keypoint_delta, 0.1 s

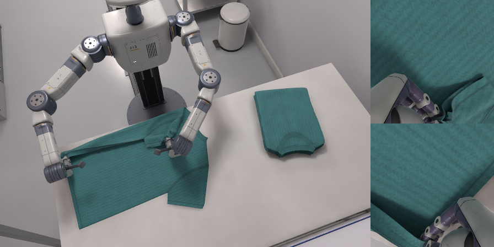R -618 1290 493, -35 40 84, 3 91 -42, 0, tips 14 43 124, 23 52 126, 8 55 127, -12 47 122, -27 49 109. L -131 1283 575, -34 47 81, -5 -87 48, 0, tips 16 -37 124, 22 -50 125, 3 -45 124, -12 -47 122, -27 -49 109. Base. Camera 1333, -3 89 46, 100 4 0

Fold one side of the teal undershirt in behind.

R500505497500495501500496502t506537479i495475488m496486493r500500500l500500500 L501509497500493503500494504t504465480i496523488m503508495l499499500 B500500500
